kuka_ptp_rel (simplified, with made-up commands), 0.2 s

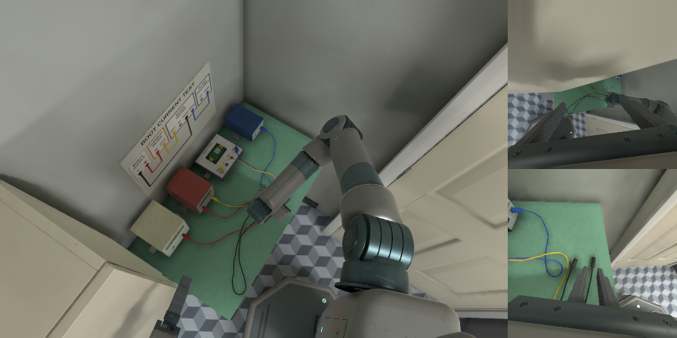R joints 10 61 -60 115 36 -101 -4, 241 -494 47, -29 -49 -82, -86 52 0, 22. L joints 118 30 -118 132 -93 25 -88, 452 -46 480, 7 -65 -76, -21 -75 62, 128. Torso joints 910. Base. Camera 301 -71 1311, 6 -38 -92, -98 -22 3

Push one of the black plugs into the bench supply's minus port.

R: PTP_REL {A1 -1.35, A2 0.47, A3 -0.58, A4 -2.37, A5 -1.28, A6 2.77, A7 -0.49}
L: PTP_REL {A1 -0.01, A2 0.03, A3 -0.01, A4 -0.01, A5 0.06, A6 -0.01, A7 -0.08}
